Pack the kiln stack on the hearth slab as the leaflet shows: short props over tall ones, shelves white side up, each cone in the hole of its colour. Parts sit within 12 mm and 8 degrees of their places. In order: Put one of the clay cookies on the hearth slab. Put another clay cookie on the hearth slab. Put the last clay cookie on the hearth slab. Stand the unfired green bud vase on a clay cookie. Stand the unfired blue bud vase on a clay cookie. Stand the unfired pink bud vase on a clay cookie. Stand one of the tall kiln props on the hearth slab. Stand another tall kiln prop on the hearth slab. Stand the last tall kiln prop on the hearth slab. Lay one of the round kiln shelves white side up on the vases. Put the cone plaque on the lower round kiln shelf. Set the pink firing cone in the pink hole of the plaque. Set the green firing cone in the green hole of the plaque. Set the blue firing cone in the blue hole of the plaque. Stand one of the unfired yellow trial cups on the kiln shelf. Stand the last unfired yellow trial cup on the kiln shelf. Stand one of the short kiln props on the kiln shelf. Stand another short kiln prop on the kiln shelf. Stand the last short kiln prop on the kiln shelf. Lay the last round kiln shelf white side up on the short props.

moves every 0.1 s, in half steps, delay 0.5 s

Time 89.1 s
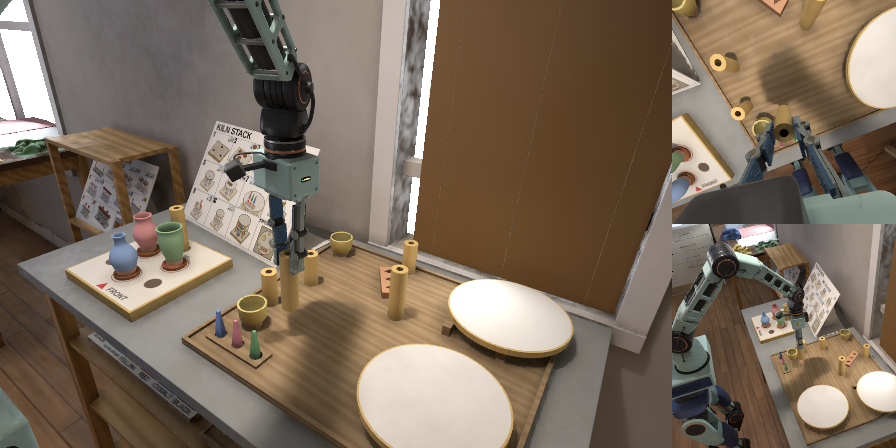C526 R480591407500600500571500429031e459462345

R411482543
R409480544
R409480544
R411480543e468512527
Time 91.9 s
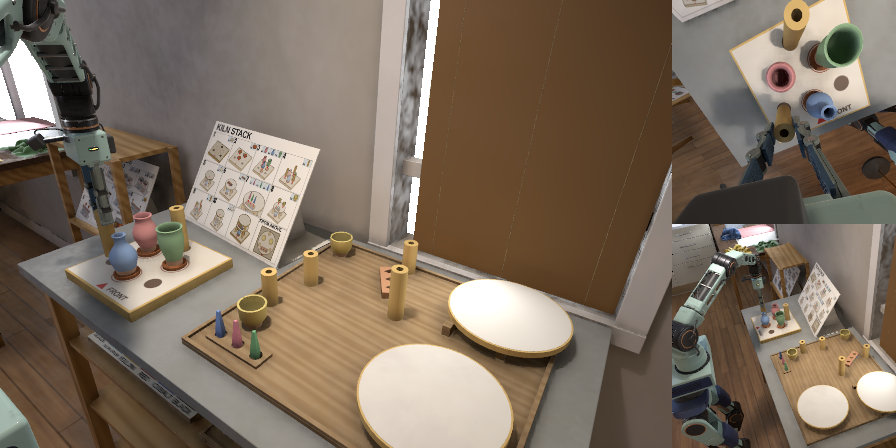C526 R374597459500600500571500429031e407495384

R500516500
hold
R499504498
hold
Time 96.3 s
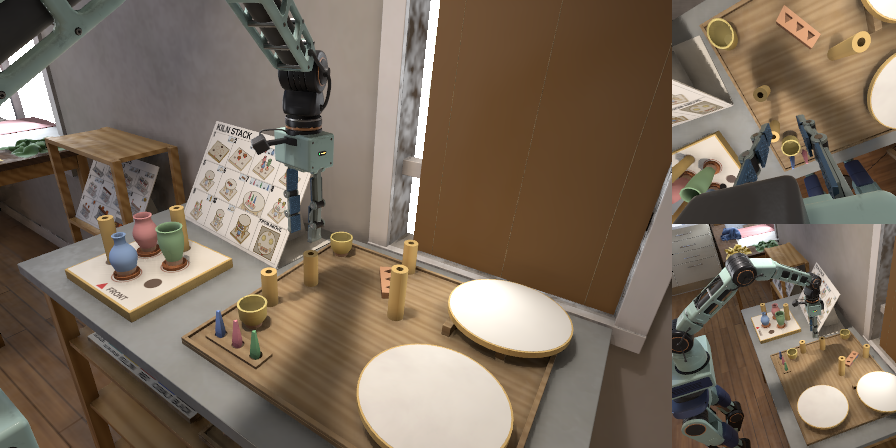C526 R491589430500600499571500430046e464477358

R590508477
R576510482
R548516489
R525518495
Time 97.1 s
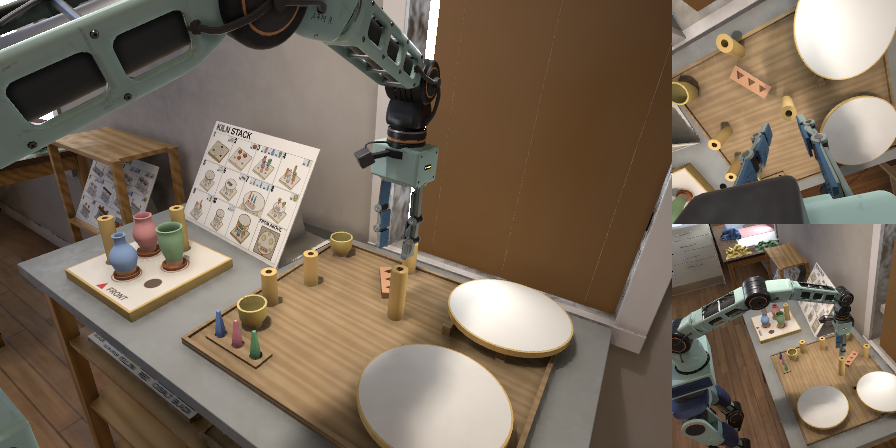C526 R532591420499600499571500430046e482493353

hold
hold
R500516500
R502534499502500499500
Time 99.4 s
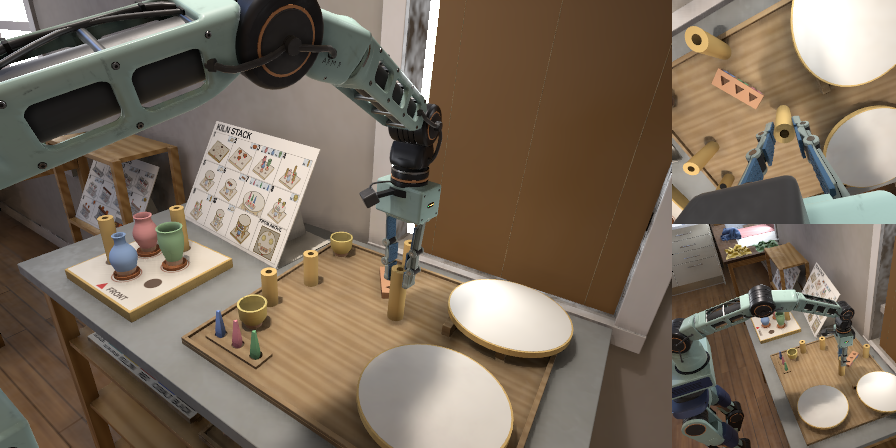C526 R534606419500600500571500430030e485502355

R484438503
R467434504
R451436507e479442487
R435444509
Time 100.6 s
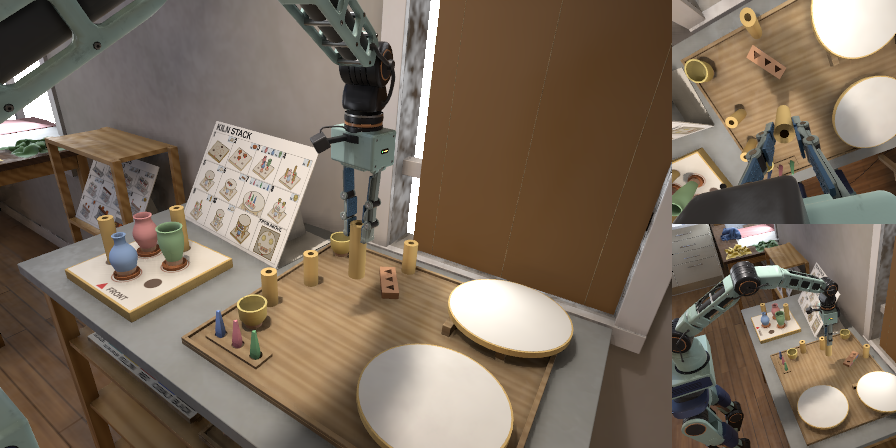C526 R511584422501600500571499430030e474480351

R399498513
R398498514e464486506
R396498516
R401496515
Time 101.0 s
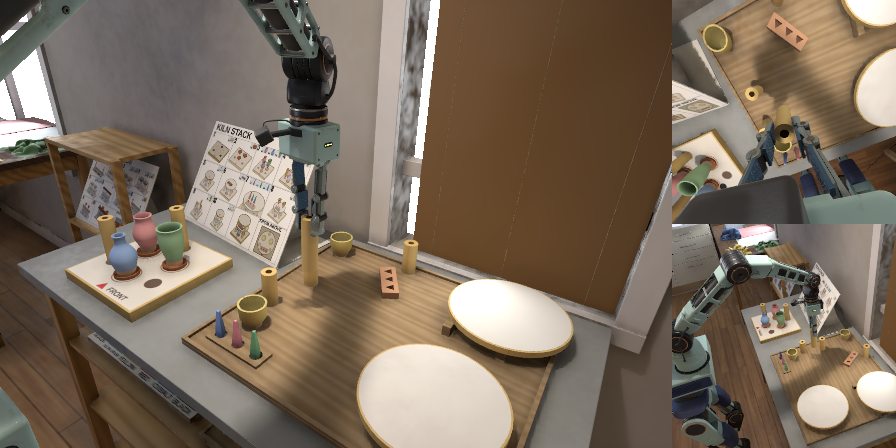C526 R488583426501600500571499430030e464471353

R401498515
R399498513
R398498514
R398500514
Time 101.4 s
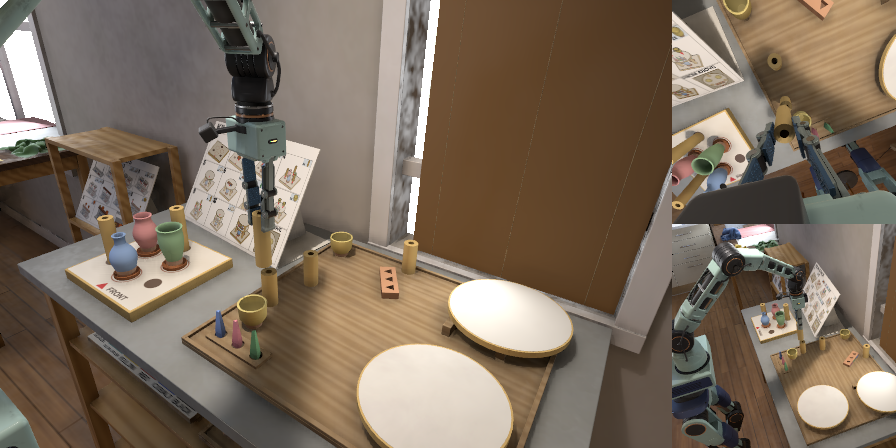C526 R465583429501600500571499430030e454467355

R398504514
R399510513
R406518512
R415528513
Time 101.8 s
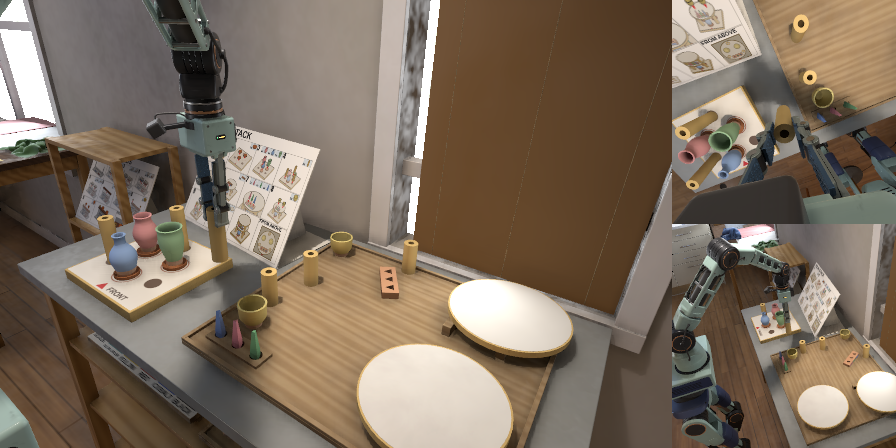C526 R442583432500600500571500430030e445465358

R434540511
R454546507e483526527
R474548503e493524524
R488536502e497518515
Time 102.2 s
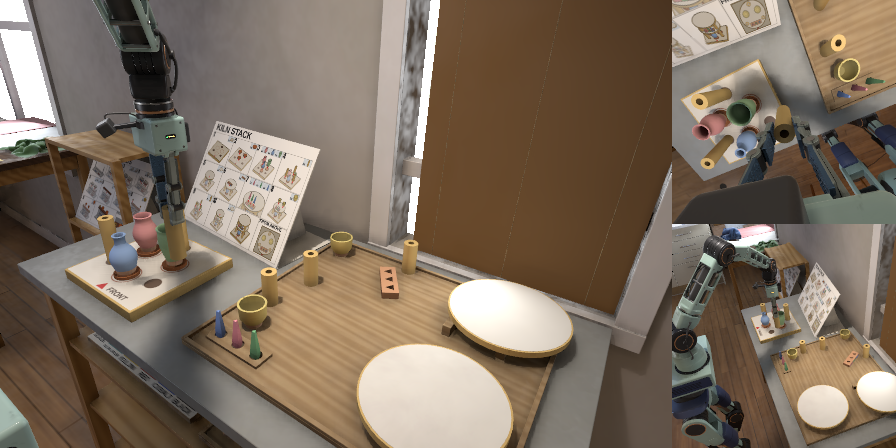C526 R420585435500600500571500430030e435466363

R497516500e498508507
R500504500e500502500
hold
hold
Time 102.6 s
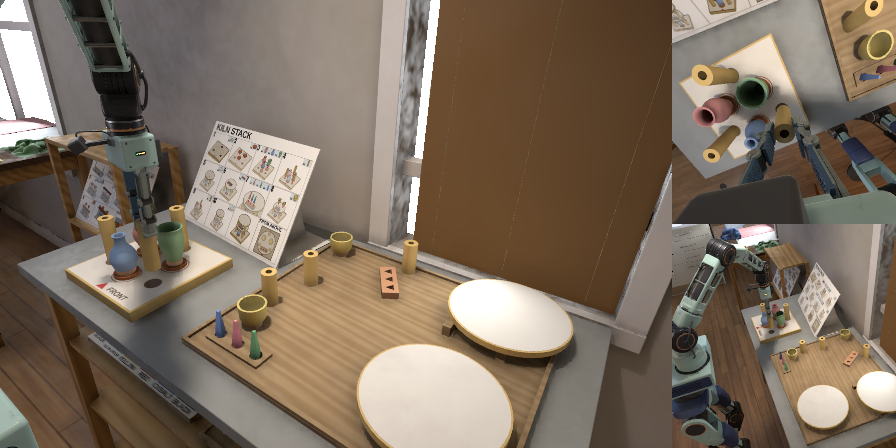C526 R406594437500600499571500430030e428471369

hold
R500508497
R500520497500502497500
R499522498
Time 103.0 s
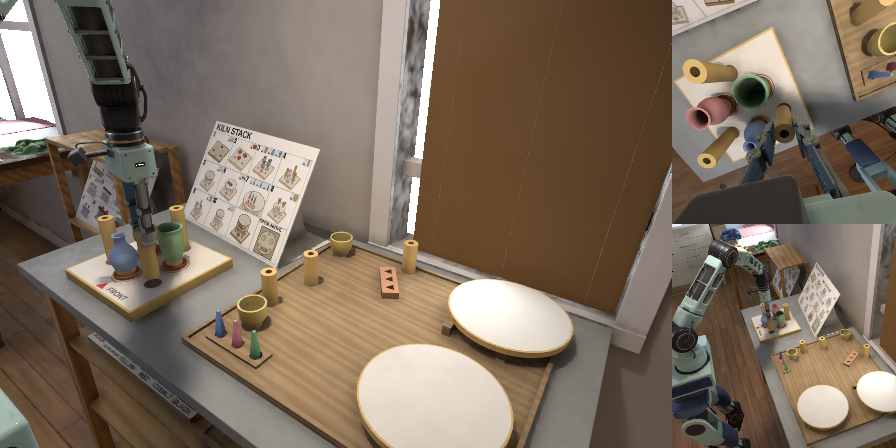C526 R406598437500600500571500430030e427474372

R497514500
R500506500
hold
hold
R500500500500500500512
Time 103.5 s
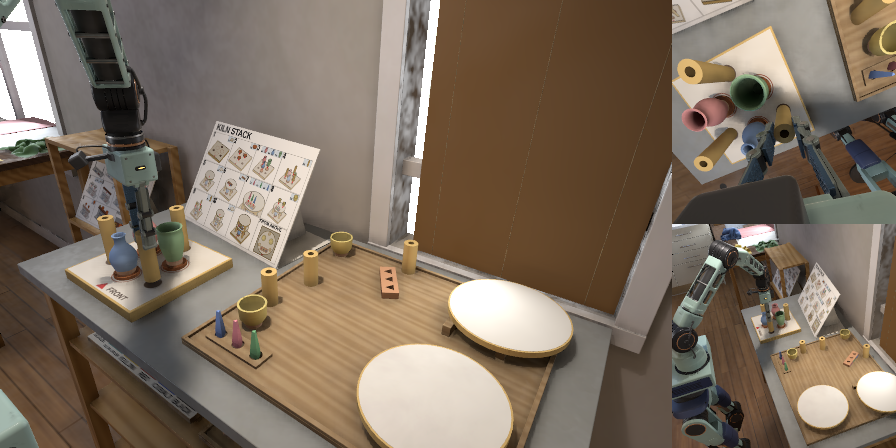C526 R406600437500600500571500429030e427475372

hold
hold
hold
R500498500
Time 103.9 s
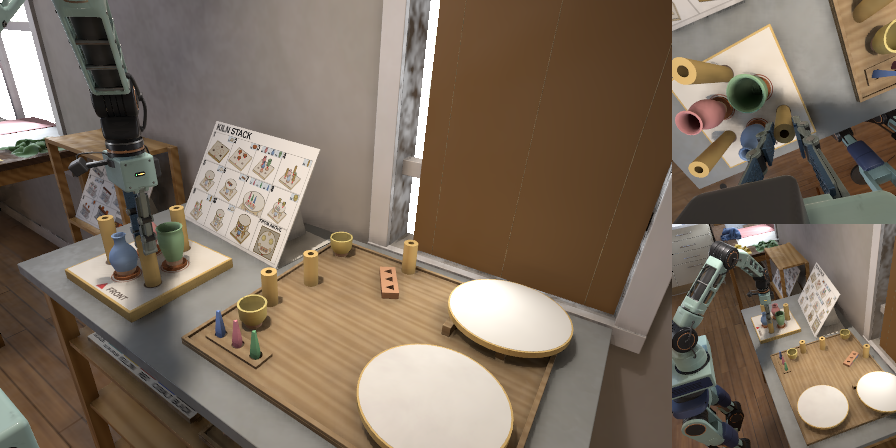C526 R406602437501600500570499429030e426476373

R500486500
R500472500
R500456500
R500446500
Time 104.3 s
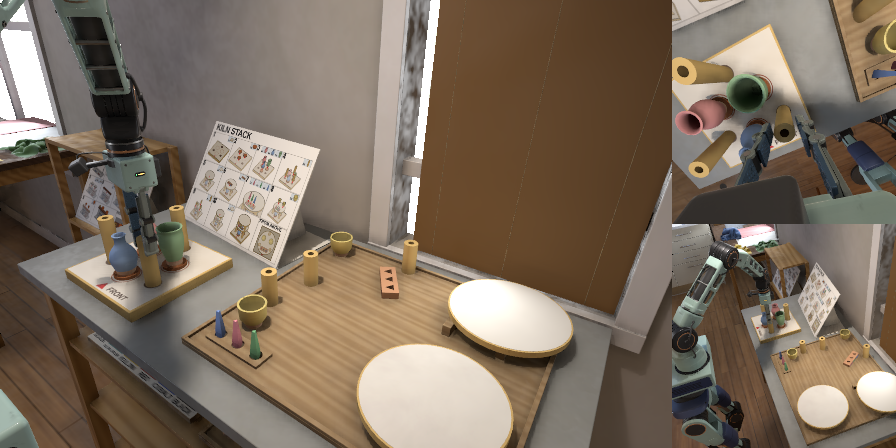C526 R406602437501600500570499429042e426476373

R500450500
R500460500
R500478500
R500490500
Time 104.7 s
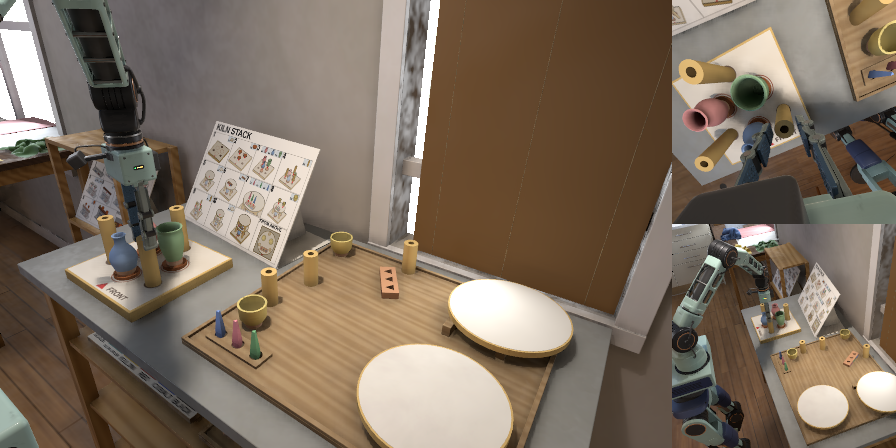C526 R406598437501600500570499429042e426474372

hold
hold
hold
B500502500
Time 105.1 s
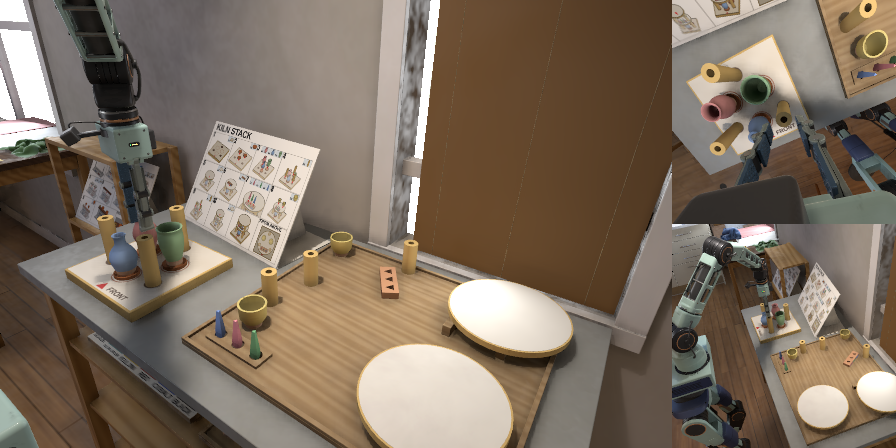C526 R406588437501600500570500429042e426469368

B500506500
B500513500
B501520500
B501525499
B501529499
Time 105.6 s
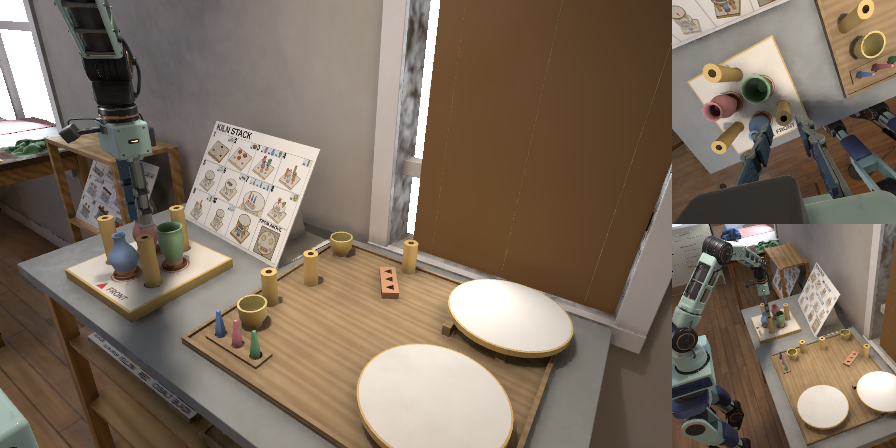C526 R406587437501600500570499429042e426468367

B501532500
B501533500
B501533500
B501532499
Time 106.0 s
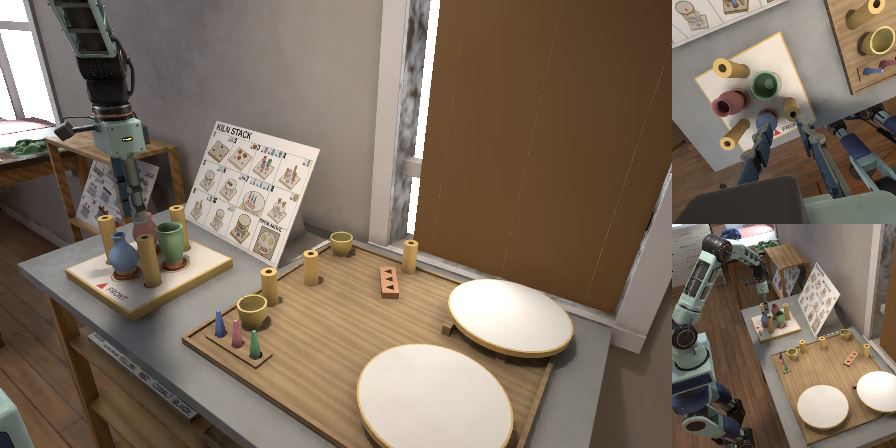C526 R400587441501600500570500429042e422468370

B501528499
B501524500
B501518500
B501512500
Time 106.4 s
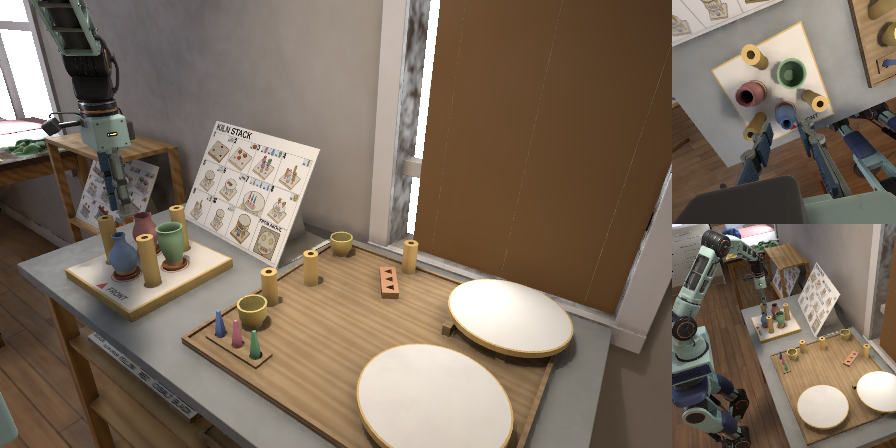C526 R389587449501600500570499429042e411468379

B500505500
hold
hold
hold
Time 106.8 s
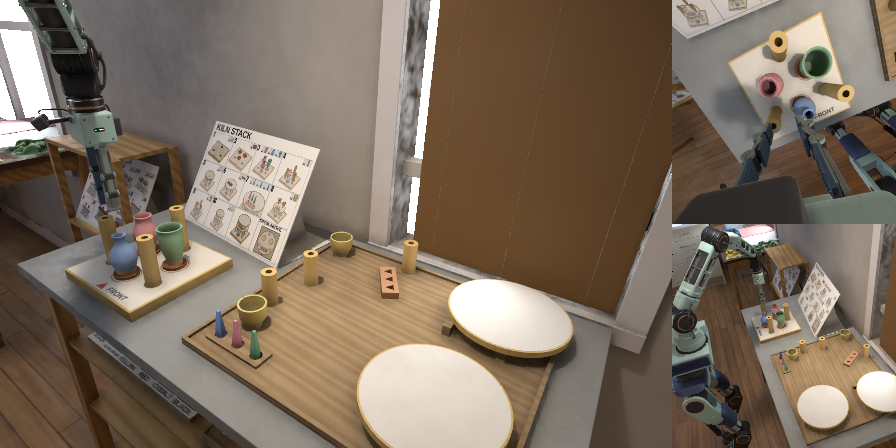C526 R380587457501600500570499429042e401468386

hold
R508488494499500498495
R521476485
R544478469498496494500
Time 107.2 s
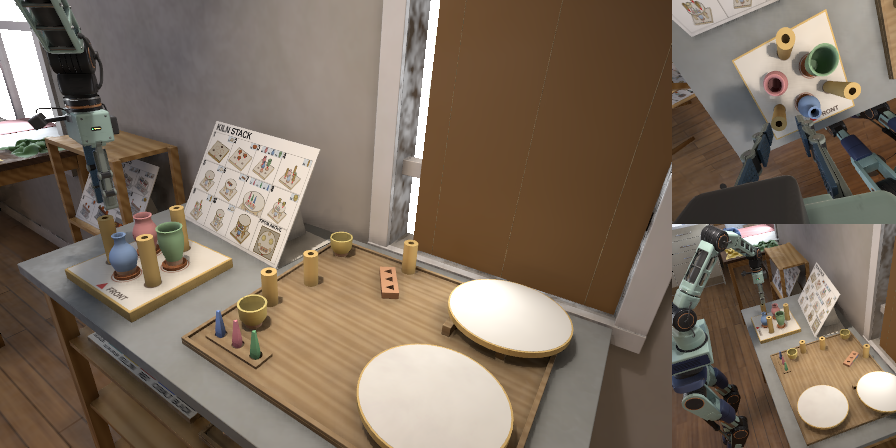C526 R378587458501600500570499429042e399468389

R564488452494494489500
R575500443491494486500
R582508440490492482500
R585514437489490481500
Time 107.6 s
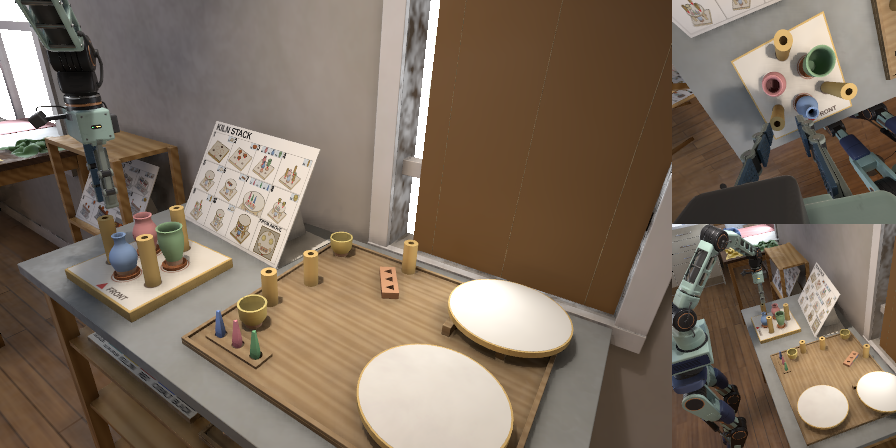C526 R380585457501600499570499429042e399468388

R585518437488490479500
R587520436486490477500
R584518438488490476500
R584518438487488475500e498500501
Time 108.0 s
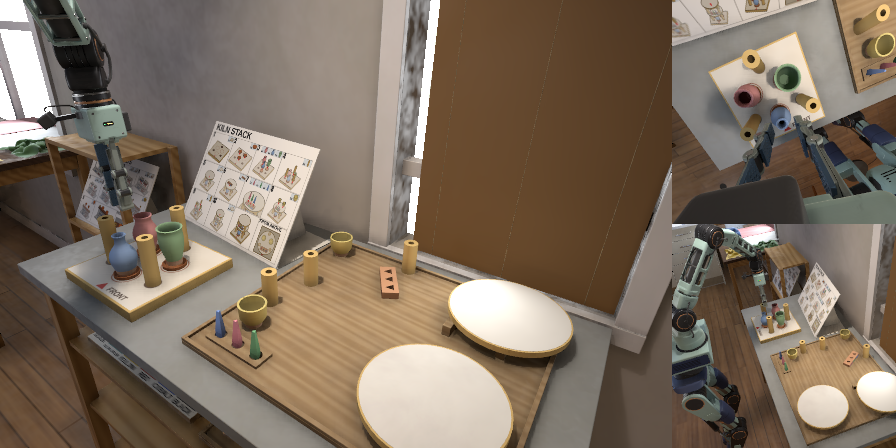C526 R394584446510599496573490432037e401462381

R584518438485488473500e499504506
R588520437485488473500
R585520437487486472500
R585518437486486470500
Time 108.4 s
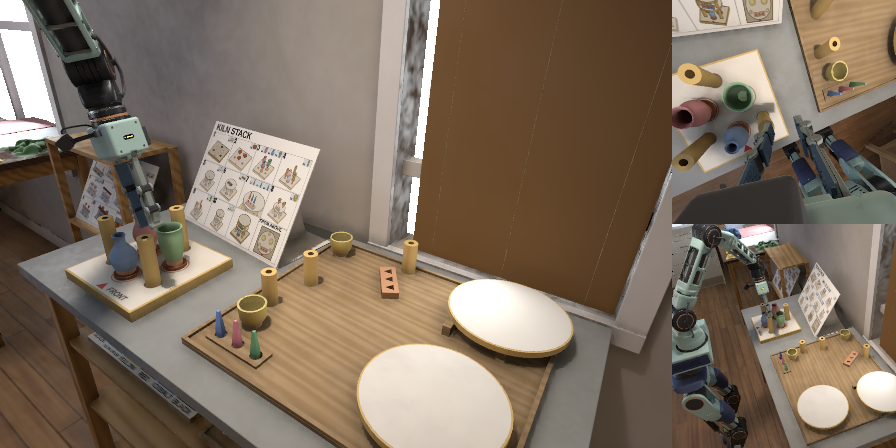C526 R414588432526596489575473440037e402459378

R585518437486486470500
R587518439485486473500
R585516440485488473500
R584518438486488470500
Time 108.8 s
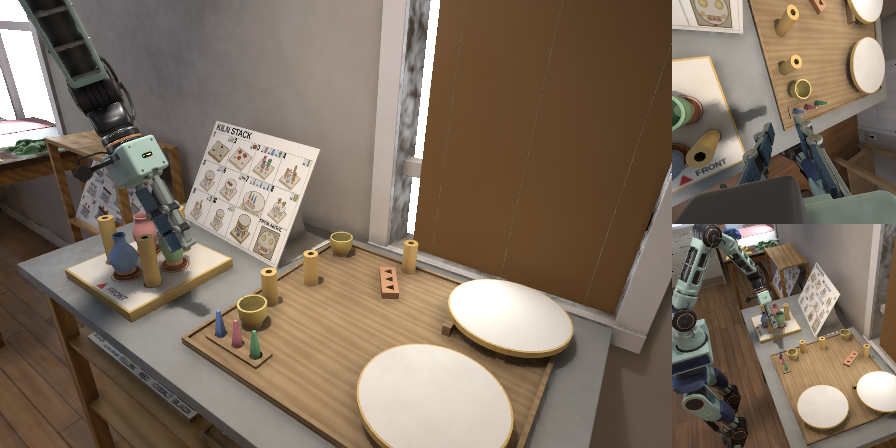C526 R432592418545588483573453450037e401460379

R585518437487486472500e493548545
R587518439488486473500e500554547
R587518439488488473500e505564550
R585520440487488475500
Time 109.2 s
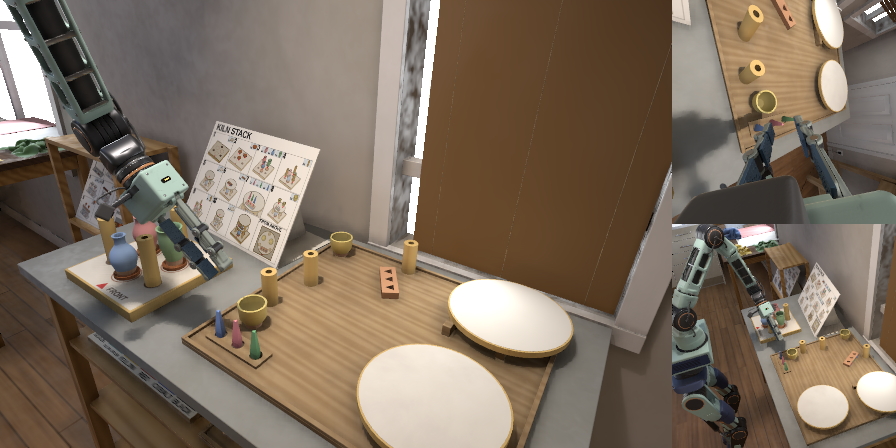C526 R452596404564574480566434464037e399463384

R584520438488488476500
R584524438491490479500
R579532442492490481500
R572542448492490484500
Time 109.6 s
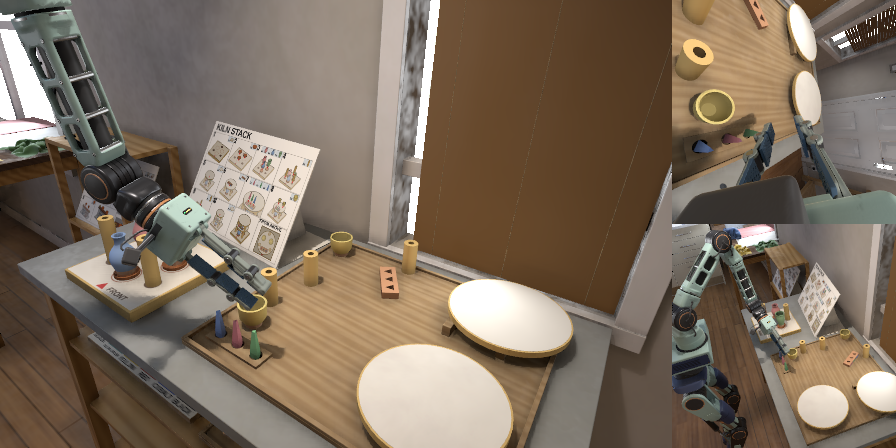C526 R471600390579558480553419477037e398473393

R562548456493492485500
R541548471495496488500
R523546484496496493500
R508530494
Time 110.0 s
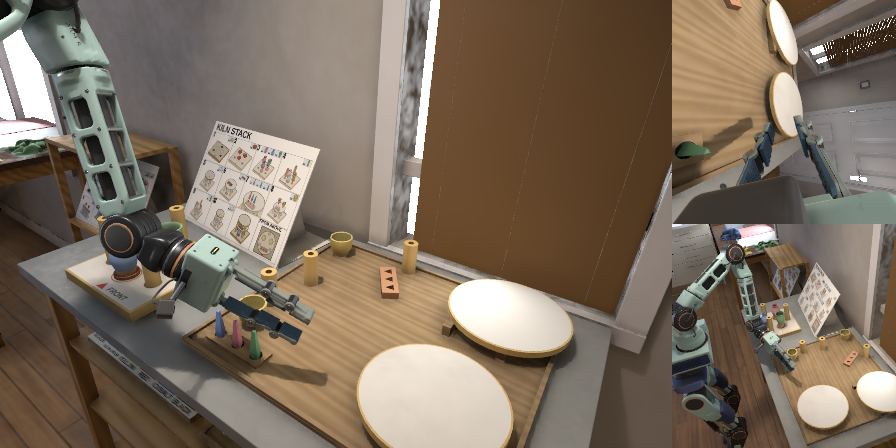C526 R489606377589542482540409488037e403491403

R502512499
hold
hold
hold
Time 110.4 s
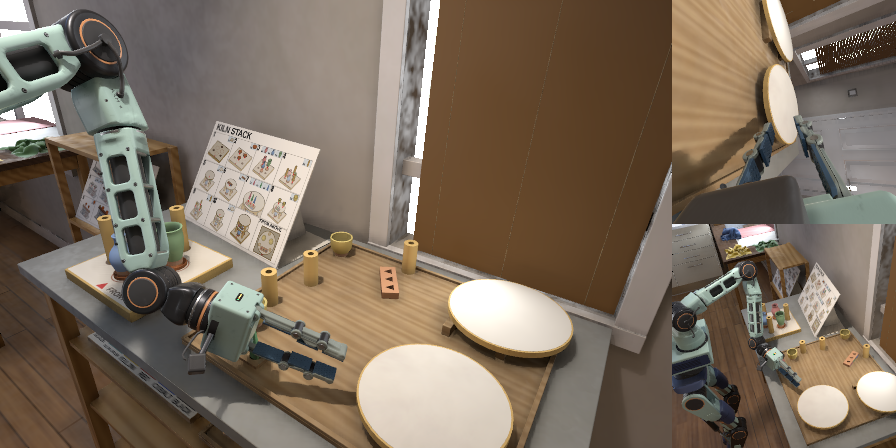C526 R501616368594532484531405495037e412513409

R510510500
R522518498
R530520496e514526499
R532518497
R532516497
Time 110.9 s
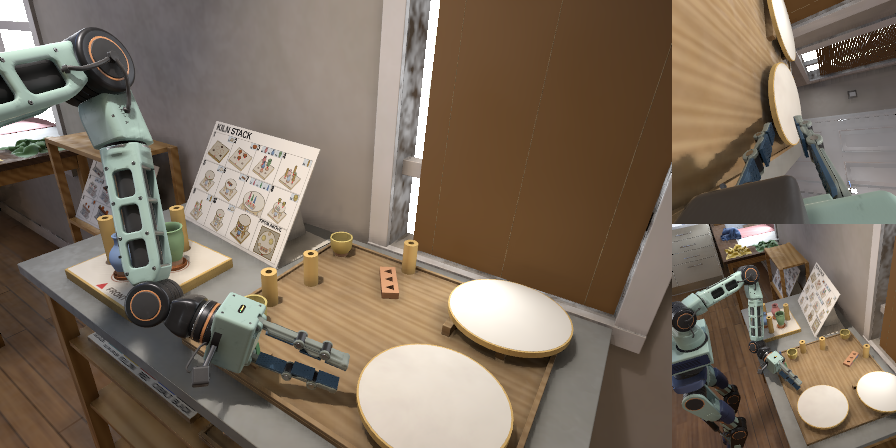C526 R501618368594531485531405495037e413518409

R530510496
R527508495
R523508496
R522508495
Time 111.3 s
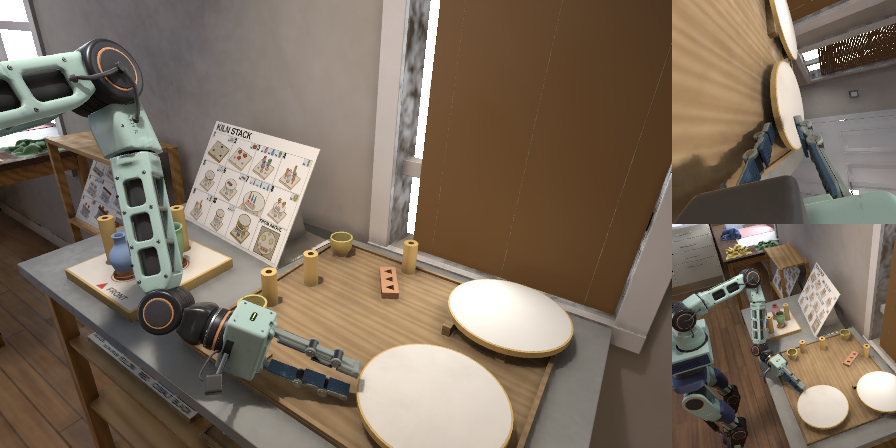C526 R507622367594531485531405495037e416522409

R523508496
R517508499
hold
R503502500502500499500
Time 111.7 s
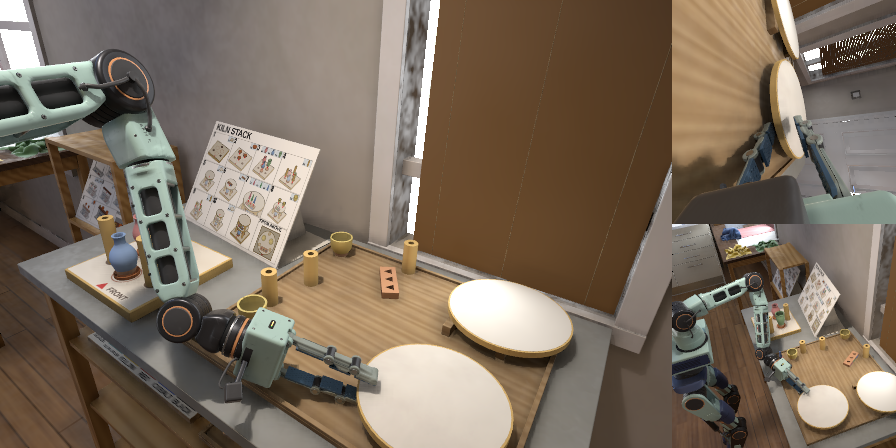C526 R513624366594531485531405495037e420525408

hold
hold
R500502500500500500463
hold
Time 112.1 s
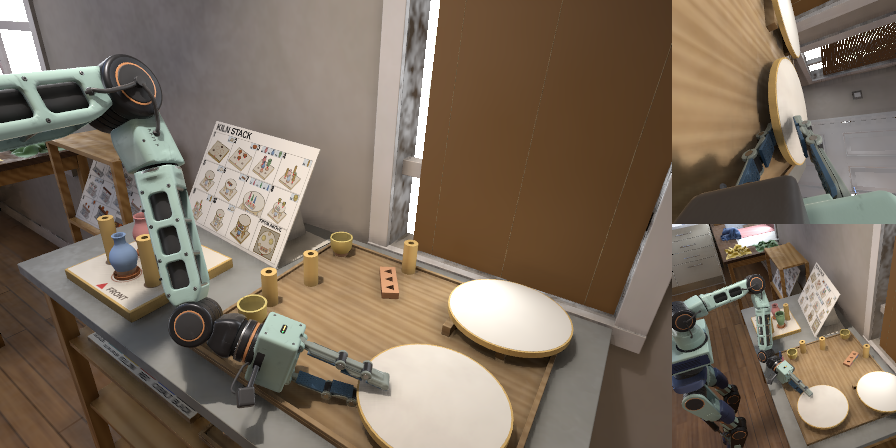C526 R517626366594531485531405495036e423527406

hold
hold
hold
hold
hold
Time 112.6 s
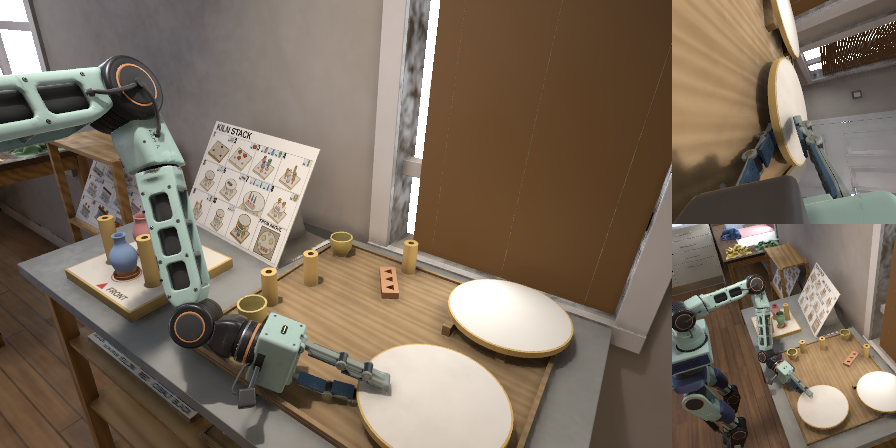C526 R517626366594531485530405495036e424527406

hold
R488502502
R478502502
R481502503
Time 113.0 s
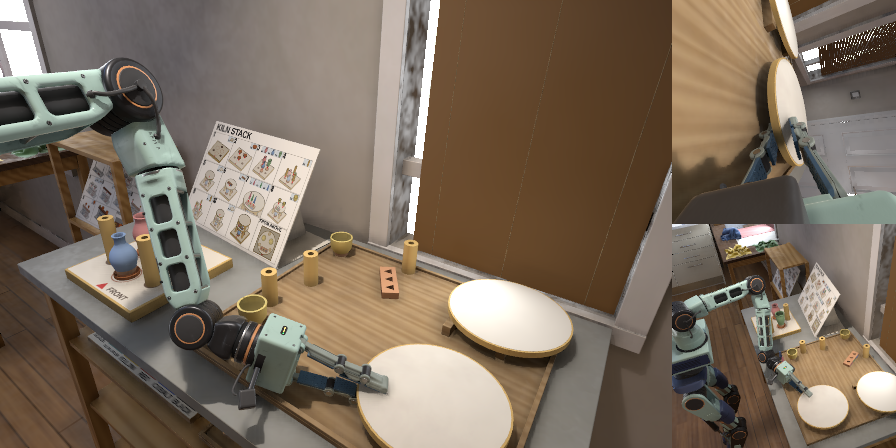C526 R517626366594529485529404495021e423528406

hold
hold
R498502501501500507517
hold
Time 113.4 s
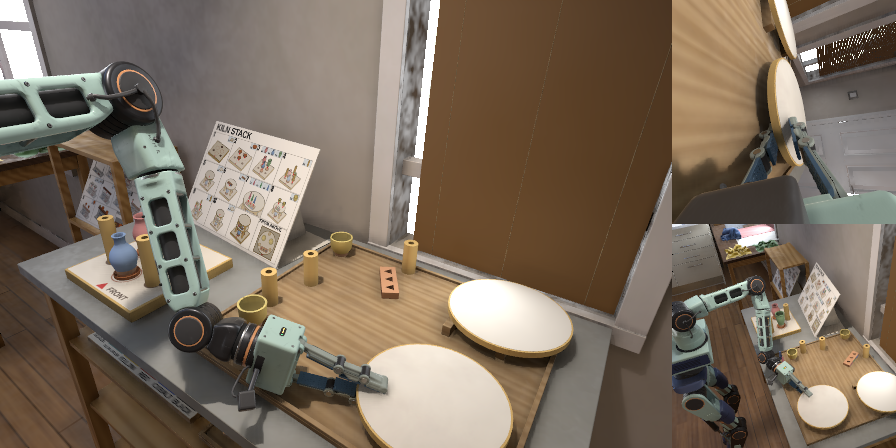C526 R517626366595528485527404495020e423529407

hold
hold
hold
R508502501
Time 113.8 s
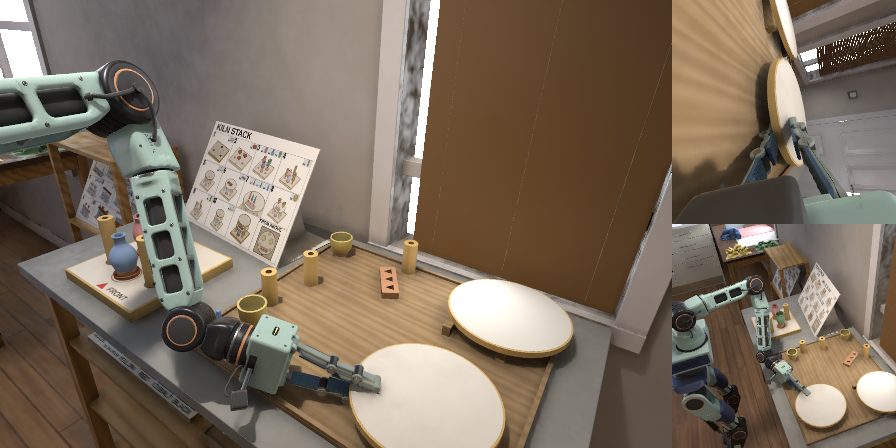C526 R514626366595528485528404495020e422529407

R517504499
R517504499
R512502498
hold
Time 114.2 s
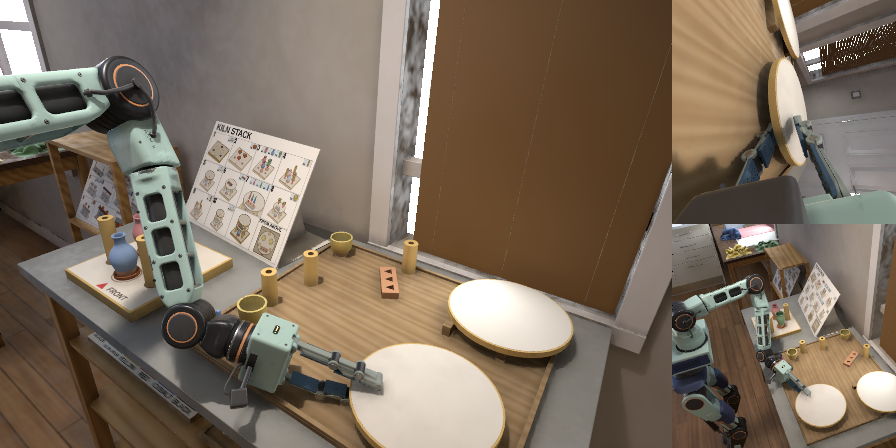C526 R514626366594530485530405495036e422527407

hold
hold
R503502497499500498462
hold
